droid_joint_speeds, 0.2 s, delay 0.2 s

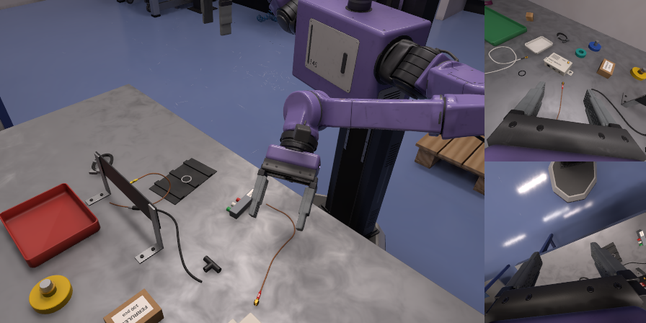R joints 154 42 61 107 97 118 -165, 392 -160 282, 0 0 -100, 0 100 0, 94. L joints 129 68 50 124 -105 -101 -51, 550 376 128, 64 51 -57, 62 -78 0, 75. Torso joints 666. Base. Camera 826 745 623, -38 -68 -63, -87 49 -1

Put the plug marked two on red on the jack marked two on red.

[0.00, 0.01, 0.00, 0.01, 0.00, 0.00, 0.00, 0.00, -0.27, -0.15, -0.15, -0.35, -0.40, 0.40, 0.02, 0.64, 0.000, 0.000, 0.000, 0.00]
